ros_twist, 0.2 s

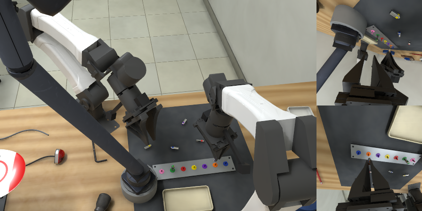R 204 -106 56, 3 10 -99, -97 24 0, 7. L 79 45 106, -2 -83 -56, 100 3 -9, 23. Camera -226 -295 780, 46 46 -76, 73 -69 2

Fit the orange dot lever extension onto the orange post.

right_twist: {linear: {x: -0.001, y: -0.003, z: -0.012}, angular: {x: 0.00, y: 0.00, z: 0.00}}
right_gripper: {position: 0.002}
left_twist: {linear: {x: 0.000, y: 0.000, z: 0.000}, angular: {x: 0.00, y: 0.00, z: 0.00}}
left_gripper: {position: 0.023}
